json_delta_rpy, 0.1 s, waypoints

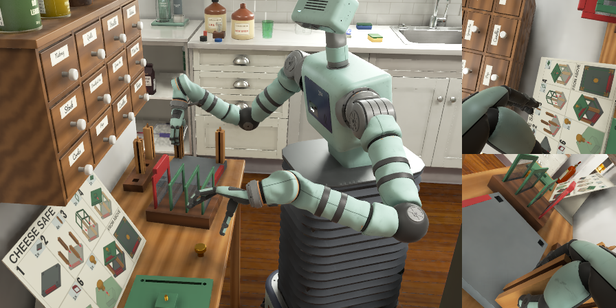R 519 -307 838, -1 -1 -100, 50 86 -2, 26, tips 13 20 104, 16 58 105, 4 58 105. L 543 351 939, 69 16 -71, -64 58 -50, 81, tips 13 10 103, 18 -89 104, 3 -90 105. Base. Camera 712 1263 1583, -22 -86 -45, -97 24 0

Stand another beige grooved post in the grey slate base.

{"right": {"position": {"x": 0.4, "y": -0.2, "z": 12.9}, "rotation": {"roll": -0.2, "pitch": 0.0, "yaw": -0.2}, "grip": 0.52, "thumb": {"thumb_x": -0.1, "thumb_y": -10.7, "thumb_z": 0.0}, "index": {"index_x": 1.4, "index_y": 11.0, "index_z": 0.0}, "middle": {"middle_x": 0.0, "middle_y": 10.0, "middle_z": 0.0}}, "left": {"position": {"x": -0.4, "y": 0.0, "z": 0.1}, "thumb": {"thumb_x": -0.1, "thumb_y": -0.1, "thumb_z": 0.0}, "index": {"index_x": 0.0, "index_y": 0.1, "index_z": 0.0}, "middle": {"middle_x": 0.0, "middle_y": 0.1, "middle_z": 0.0}}, "base": {"forward": 0.0, "left": -0.1, "turn_left": 0.0}}
